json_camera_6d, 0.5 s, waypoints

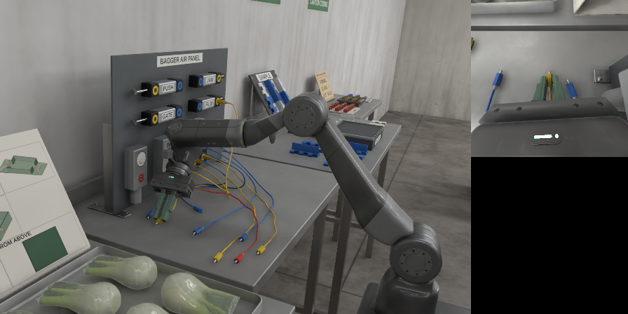R -199 158 1230, -26 86 -44, -95 -15 28, 12. Base. Camera 538, 6 -95 -29
{"arm": {"position": [-0.199, 0.158, 1.230], "rotation": [-0.171, -0.494, -0.853, -0.949, -0.149, 0.277], "gripper": 0.012}, "base": [0.000, 0.000, 0.000]}

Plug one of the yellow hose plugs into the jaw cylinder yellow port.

{"arm": {"position": [-0.168, 0.075, 1.241], "rotation": [-0.332, -0.526, -0.783, -0.842, -0.208, 0.497], "gripper": 0.000}, "base": [0.000, 0.000, 0.000]}
